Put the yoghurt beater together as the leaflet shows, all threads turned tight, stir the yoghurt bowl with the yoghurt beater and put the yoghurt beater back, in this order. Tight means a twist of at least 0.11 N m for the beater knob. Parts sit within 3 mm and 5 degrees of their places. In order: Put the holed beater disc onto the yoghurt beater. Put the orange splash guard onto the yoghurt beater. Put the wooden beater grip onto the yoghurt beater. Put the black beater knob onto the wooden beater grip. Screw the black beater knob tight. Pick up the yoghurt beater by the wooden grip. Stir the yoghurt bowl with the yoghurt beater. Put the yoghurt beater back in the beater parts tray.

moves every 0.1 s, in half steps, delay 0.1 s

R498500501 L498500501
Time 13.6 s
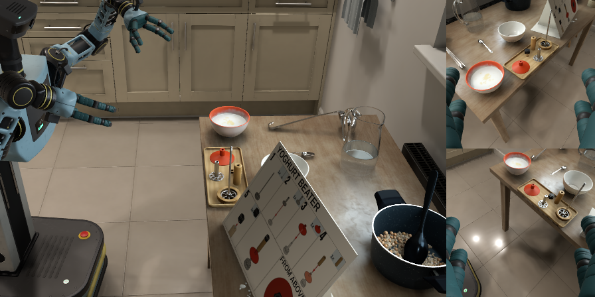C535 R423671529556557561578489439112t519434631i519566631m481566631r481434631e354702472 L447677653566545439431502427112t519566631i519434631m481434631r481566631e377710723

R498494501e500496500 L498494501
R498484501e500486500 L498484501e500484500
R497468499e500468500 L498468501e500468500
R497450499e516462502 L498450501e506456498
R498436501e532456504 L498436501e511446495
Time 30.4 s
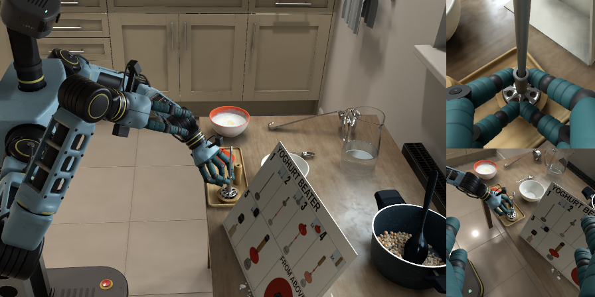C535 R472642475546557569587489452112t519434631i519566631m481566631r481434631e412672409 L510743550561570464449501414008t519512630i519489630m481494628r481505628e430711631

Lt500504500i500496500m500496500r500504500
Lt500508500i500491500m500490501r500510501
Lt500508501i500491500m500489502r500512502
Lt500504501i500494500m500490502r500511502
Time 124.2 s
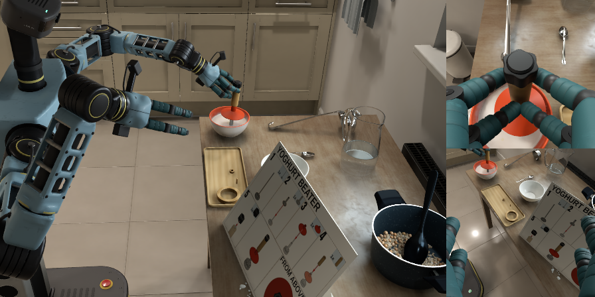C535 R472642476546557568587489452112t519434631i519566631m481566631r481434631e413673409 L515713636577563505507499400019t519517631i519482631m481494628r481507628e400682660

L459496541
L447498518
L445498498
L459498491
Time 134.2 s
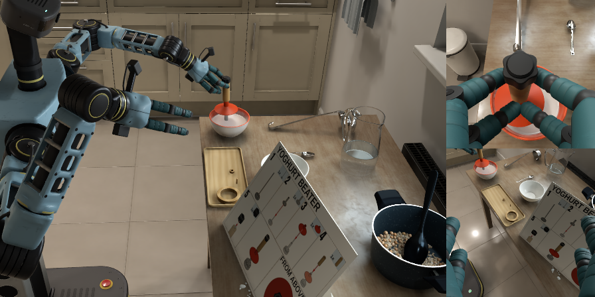C535 R472642476546557568587489452112t519434631i519566631m481566631r481434631e413672409 L505713642578563505507499400019t519516631i519482631m481493628r481507628e389678662

hold
hold
hold
L497486499
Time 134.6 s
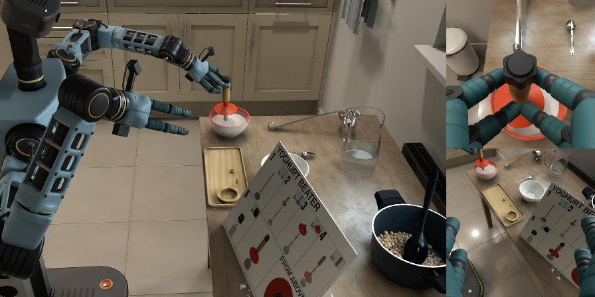C535 R472642476546557568587489452112t519434631i519566631m481566631r481434631e413672409 L505713642577563505507499400019t519516631i519482631m481493628r481507628e389678662

L497470499
L497448499
L497430499
L497424499
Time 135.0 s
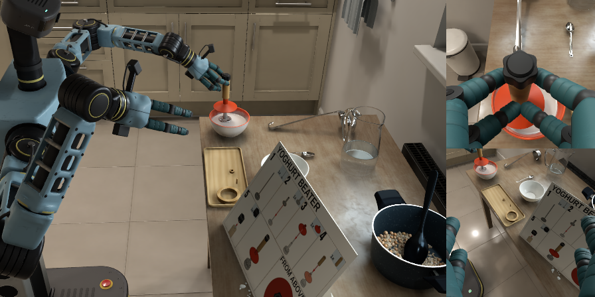C535 R472642476546557568587489452112t519434631i519566631m481566631r481434631e413672409 L505709642577563505507499400019t519516631i519482631m481493628r481507628e389678662

L498428494
L498448479502502499500
L498470455502504499500
L499488422504508500500
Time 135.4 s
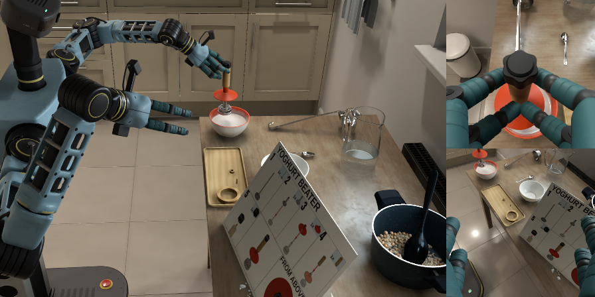C535 R472642476546557568587489452112t519434631i519566631m481566631r481434631e413672409 L505698641577563505507499400019t519516631i519482631m481493628r481507628e391677662

L499494396504510500500e544508496
L499500374506512498500e556508489
L498504368506514498500
L498514364506514498500
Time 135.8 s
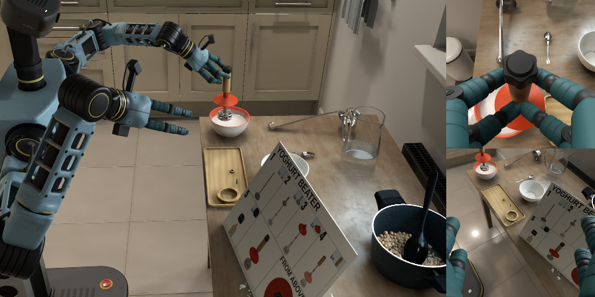C535 R472642476546557568587489451112t519434631i519566631m481566631r481434631e413673409 L505696626578563503502502400019t519516631i519482631m481493628r481507628e397678661

L499520366504514500500
L500524367504514500500
L500524367504514500500
L500526367504514498500
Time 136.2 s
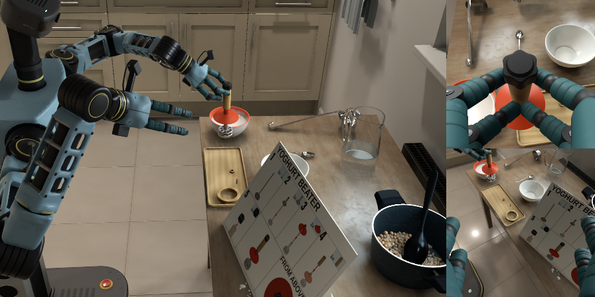C535 R472642476546557568587489451112t519434631i519566631m481566631r481434631e413672409 L506699603578563499494505400019t519516631i519482631m481493628r481507628e410682657

L500524367506512498500e590520442
L500526367506512498500e589516434
L500526367506514499500
L500526367504514500500
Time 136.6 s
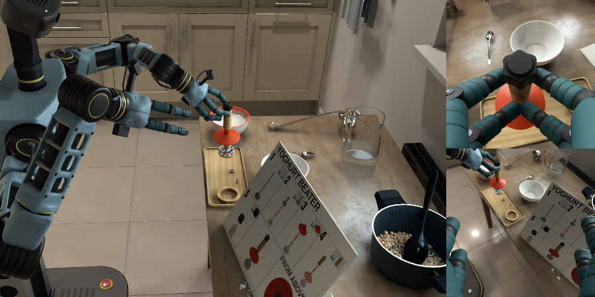C535 R472642476546557568587489451112t519434631i519566631m481566631r481434631e413673409 L506704580578562495487508401019t519516631i519482631m481493628r481507628e426686647

L501526369504514500500
L500526376504512498500
L500524387504512498500
L498518414504510498500
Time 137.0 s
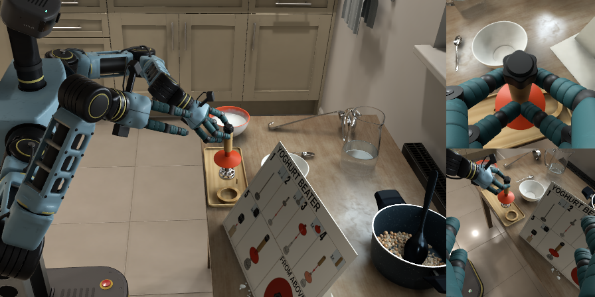C535 R472642475546557568587489451112t519434631i519566631m481566631r481434631e413672409 L507709558577563491480511403019t519516631i519482631m481493628r481507628e439689633

L497510442
L498504470
hold
hold
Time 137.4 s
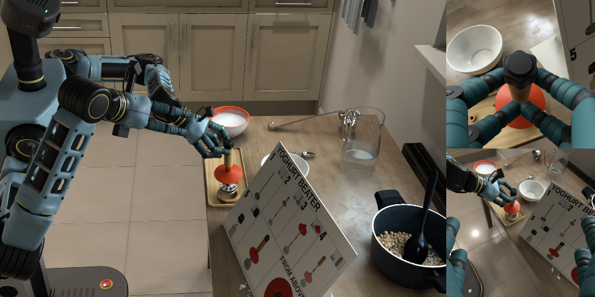C535 R472642475546557568587489451112t519434631i519566631m481566631r481434631e413672409 L507712545577563490476513404019t519516631i519482631m481493628r481507628e445690624

hold
hold
hold
L497498503
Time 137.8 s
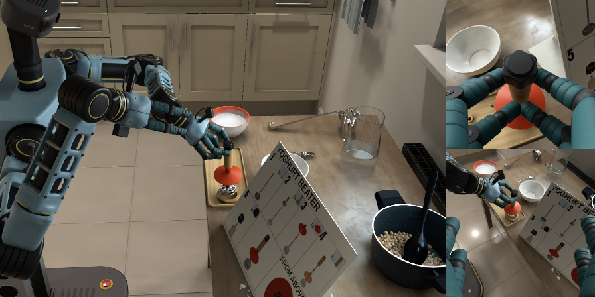C535 R472642475546557569587489452112t519434631i519566631m481566631r481434631e413672409 L507712544577563489476513404019t519516631i519482631m481493628r481507628e445690623

L496498506
hold
hold
hold
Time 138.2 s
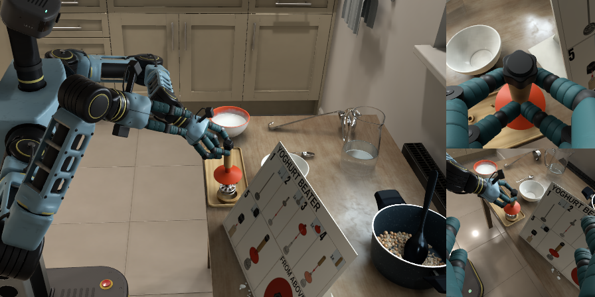C535 R472642475546557569587489452112t519434631i519566631m481566631r481434631e413672409 L507712545577563489476513404019t519516631i519482631m481493628r481507628e445690624

L498498501
hold
hold
L501500502502500499500
L503502501
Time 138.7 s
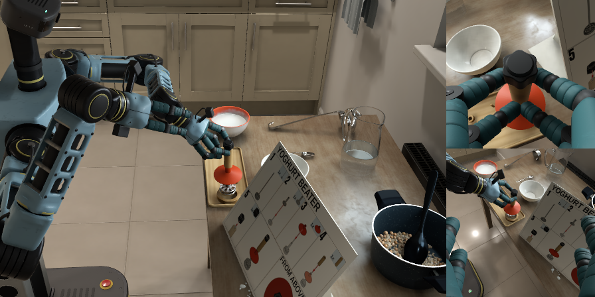C535 R472642475546557569587489452112t519434631i519566631m481566631r481434631e413672409 L507712545577563489476513404019t519516631i519482631m481493628r481507628e445690624

L504502500
L504504498501500497500
L502506499
L497508499
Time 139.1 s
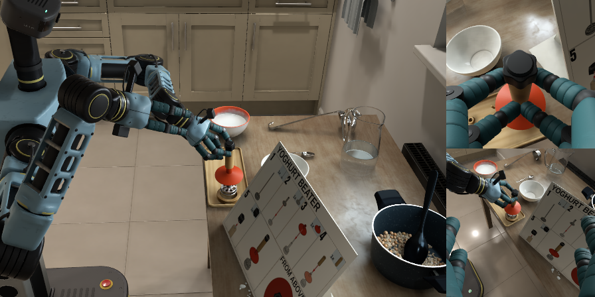C535 R472642475546557569587489452112t519434631i519566631m481566631r481434631e413672409 L508713545577563490476514404019t519516631i519482631m481493628r481507628e445690623

L497504497
L495502493
L494500492
L494500492
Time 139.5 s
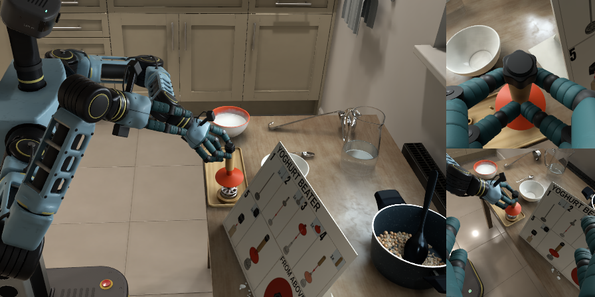C535 R472642475546557569587489452112t519434631i519566631m481566631r481434631e413672409 L508714544578562490476514404019t519516631i519482631m481493628r481507628e445691623

L496502495
L497506503498500501500
L499506509494500502500
L501506513492500501500
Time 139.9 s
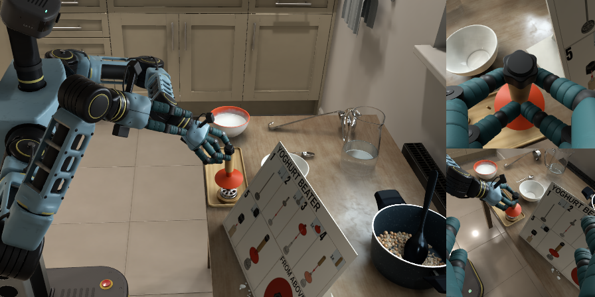C535 R472642475546557569587489452112t519434631i519566631m481566631r481434631e413672409 L508715543578562490476514404019t519516631i519482631m481493628r481507628e445691622

L502504514492500501500
L500504515492500501500
L500504515492500501500
L499504513492500501500
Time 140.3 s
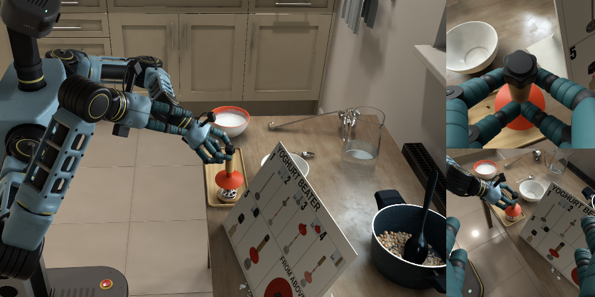C535 R472642475546557569587489452112t519434631i519566631m481566631r481434631e413672409 L508716545577563487476510403019t519516631i519482631m481493628r481507628e444692624

L502504514492500501500
L502504514492500501500
L502504514492500501500
L500504515492498501500
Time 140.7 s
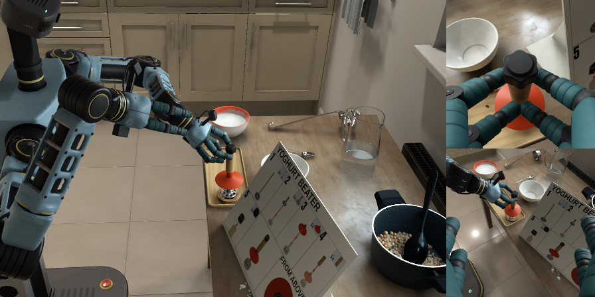C535 R472642475546557569587489452112t519434631i519566631m481566631r481434631e412672409 L509717547576563484476505403019t519516631i519482631m481493628r481507628e442693627

hold
L499500507
hold
hold
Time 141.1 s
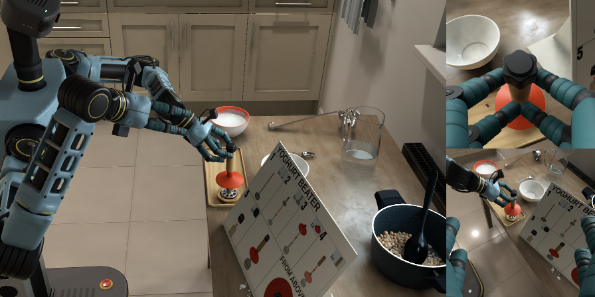C535 R472642475546557569587489452112t519434631i519566631m481566631r481434631e412672409 L509717548576563482476501403019t519516631i519482631m481493628r481507628e441694629

hold
Lt500493497i499510497m500502499r500498499
Lt500497499i500504499m500501500r500499500
Lt500501500i500499500m500499500r500501500
Lt500503500i500497500m500497500r500503500
L498500501t500505500i500496500m500495500r500505500
Lt500515500i500485500m500481502r500518502
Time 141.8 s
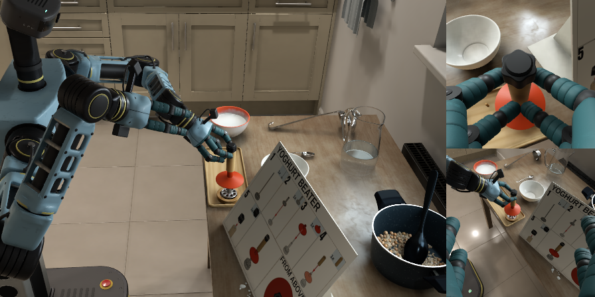C535 R472642475546557569587489452112t519434631i519566631m481566631r481434631e413672409 L509717549576563483477501403022t519518631i519479631m481492628r481508628e440694629

Lt500512500i500487500m500480503r500519503
Li500493500m500484502r500516502
Li500499500m500491501r500509501
Lm500495501r500505501
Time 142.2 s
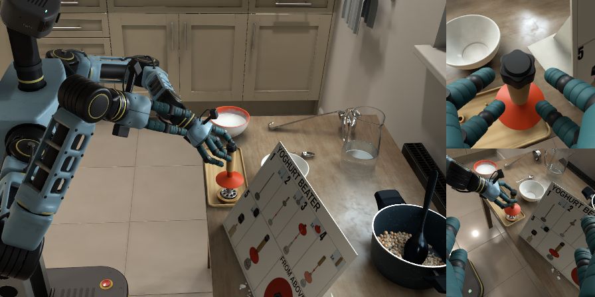C535 R472642475546557569587489452112t519434631i519566631m481566631r481434631e413672409 L509718548576563483476501403047t519531631i519468631m481474630r481526630e441694629

L497498503i500501500
L491496504
L481490506r500501500
L465478509
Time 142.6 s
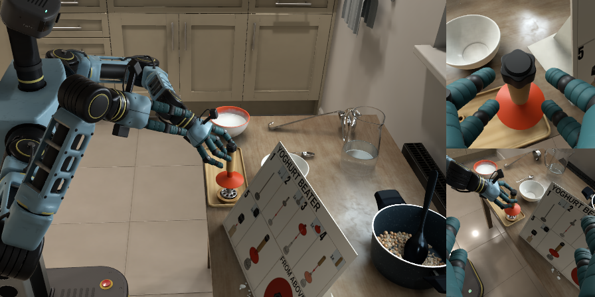C535 R472642475546557569587489452112t519434631i519566631m481566631r481434631e413672409 L509717549576563483476501403047t519531631i519468631m481470631r481530631e440694629

L453464511
L449442513
L451424512
L457414512
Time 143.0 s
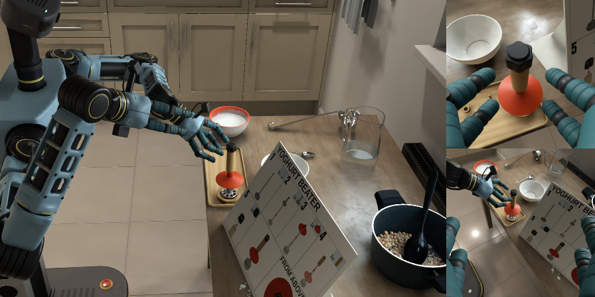C535 R472642475546557569587489452112t519434631i519566631m481566631r481434631e412672409 L502712550576562482476501403047t519531631i519468631m481469631r481531631e439692632

L461414510
L469432509
L478450505
L489472505
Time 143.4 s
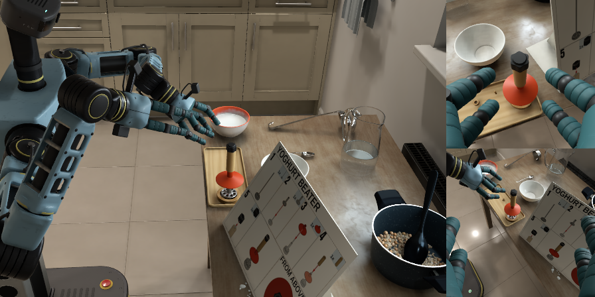C535 R472642475546557569587489452112t519434631i519566631m481566631r481434631e412672409 L496698552576562482476501403047t519531631i519468631m481469631r481531631e440686633

hold
hold
hold
hold
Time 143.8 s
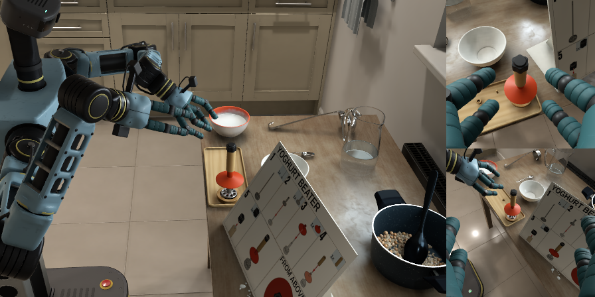C535 R472642475546557569587489452112t519434631i519566631m481566631r481434631e413672409 L495695552576563483476501403047t519531631i519468631m481469631r481531631e440684633

hold
hold
hold
hold
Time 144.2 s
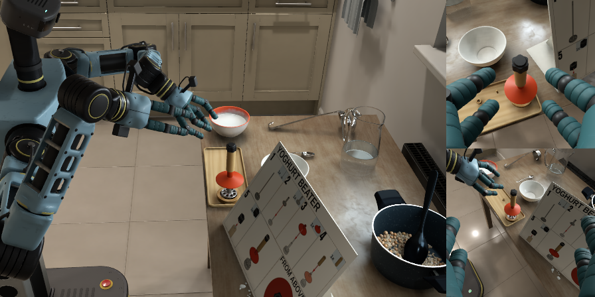C535 R472642475546557569587489452112t519434631i519566631m481566631r481434631e413672409 L495695552576563483476501403047t519531631i519468631m481469631r481531631e440684633

hold
hold
hold
hold
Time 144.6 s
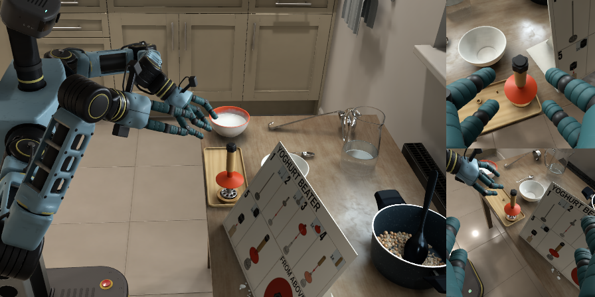C535 R472642475546557569587489452112t519434631i519566631m481566631r481434631e413672409 L495695552576563483476501403047t519531631i519468631m481469631r481531631e440684633

done
